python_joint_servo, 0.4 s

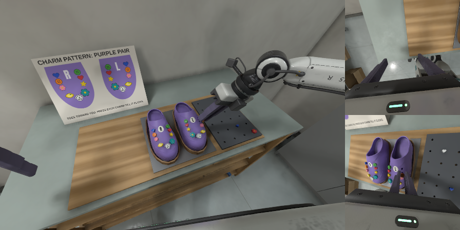R joints 97 62 -102 116 -81 58 40, 450 -172 945, 17 42 -89, 21 -90 -38, 14. L joints 107 94 -85 135 -75 106 -124, 271 368 1022, 0 0 -100, 22 -98 0, 110. Torso joints 366. Base. Head -7 49. Camera 147 -9 1331, 65 -8 -76, -12 -99 0
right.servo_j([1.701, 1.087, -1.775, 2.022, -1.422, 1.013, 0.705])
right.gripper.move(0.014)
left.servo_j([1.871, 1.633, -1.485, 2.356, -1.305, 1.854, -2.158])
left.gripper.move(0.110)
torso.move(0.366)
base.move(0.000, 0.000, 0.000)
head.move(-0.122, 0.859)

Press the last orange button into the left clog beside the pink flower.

right.servo_j([1.663, 1.049, -1.789, 2.005, -1.465, 0.970, 0.729])
right.gripper.move(0.005)
left.servo_j([1.870, 1.633, -1.486, 2.353, -1.306, 1.853, -2.160])
head.move(-0.123, 0.859)
